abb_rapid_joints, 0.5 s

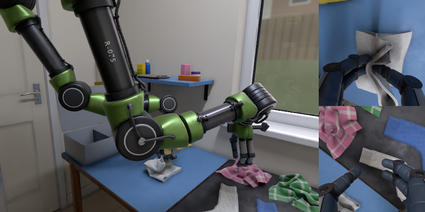R joints 30 9 97 41 -89 109, 526 -390 147, 9 0 -100, -70 -71 -7, 35, tips 0 -26 146, 12 26 147, -12 25 147. L joints -39 22 67 17 -79 122, 486 -90 64, 2 35 -94, -7 -93 -35, 2, tips 0 8 141, 12 -11 145, -12 -11 145. Torso joints 713. Base. Camera -126 -588 467, 74 64 -22, 65 -76 1
T_ROB_R: MoveAbsJ [30.3,8.6,97.2,41.2,-89.1,109.0], vmax, fine, tool0;
T_ROB_R: g_MoveTo 34.6;
T_ROB_R: Set_thumb [0.0,-26.3,145.8];
T_ROB_R: Set_index [11.5,25.6,146.6];
T_ROB_R: Set_middle [-11.5,25.2,146.8];
T_ROB_L: MoveAbsJ [-38.5,22.0,67.2,16.5,-78.6,122.4], vmax, fine, tool0;
T_ROB_L: g_MoveTo 1.9;
T_ROB_L: Set_thumb [0.0,7.9,140.6];
T_ROB_L: Set_index [11.5,-10.9,144.8];
T_ROB_L: Set_middle [-11.5,-11.2,144.8];
Set_torso [713.0];
Set_base [0.0,0.0,0.0];

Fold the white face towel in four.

T_ROB_R: g_MoveTo 34.8;
T_ROB_R: Set_thumb [0.0,-26.9,145.7];
T_ROB_R: Set_index [11.5,26.1,147.0];
T_ROB_R: Set_middle [-11.5,25.0,146.8];
T_ROB_L: MoveAbsJ [-46.8,33.7,43.7,1.3,-73.9,132.4], vmax, fine, tool0;
T_ROB_L: g_MoveTo 0.0;
T_ROB_L: Set_thumb [0.0,-11.4,129.7];
T_ROB_L: Set_index [11.5,7.6,135.8];
T_ROB_L: Set_middle [-11.5,8.6,135.9];
Set_base [-0.1,0.0,0.0];
